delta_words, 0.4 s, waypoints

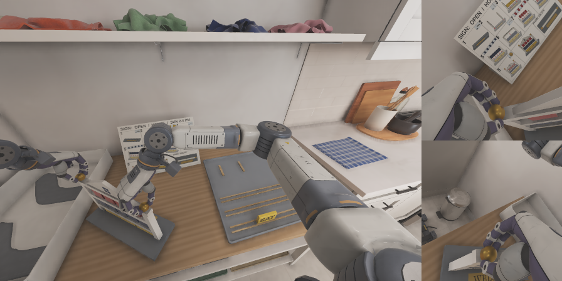R -201 403 233, 1 100 1, -76 2 -65, 18, tips 15 30 124, 24 62 125, 6 64 125, -10 41 57, -21 40 52. L -484 402 346, 0 100 -1, -7 -1 -100, 18, tips 16 -31 124, 24 -65 125, 6 -62 125, -9 -41 57, -21 -41 51. Base. Head -22 35. Camera 645, 0 57 82, 100 0 0

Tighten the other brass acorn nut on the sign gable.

R right 0 cw 44 close 15t502520493i498491497m500491497r499503498l500502498 L right 0 cw 44 close 15t500487496i499508498m499506498r499499499l500500500 B500500500
